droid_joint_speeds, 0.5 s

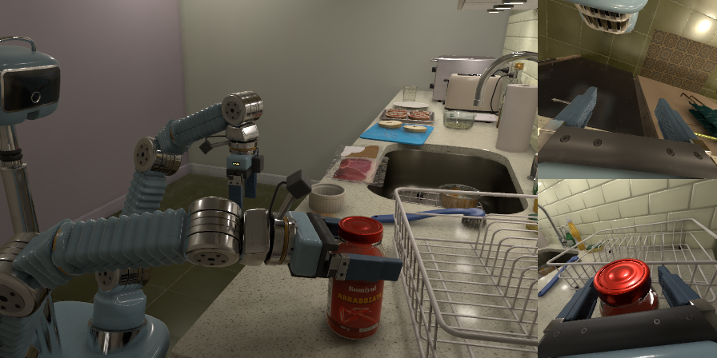R joints -21 25 -13 56 24 29 141, 735 -145 1033, 90 39 -18, 40 -92 0, 94. L joints -21 11 4 63 -21 113 18, 425 203 931, 0 0 -100, 0 100 0, 94. Torso joints 236. Camera 728 -675 1315, -25 91 -33, 96 27 1

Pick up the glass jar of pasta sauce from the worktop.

[0.05, -0.09, 0.08, 0.26, 0.07, -0.18, -0.14, 0.00, 0.00, 0.00, 0.00, 0.00, 0.00, 0.00, 0.00, 0.00, 0.000]
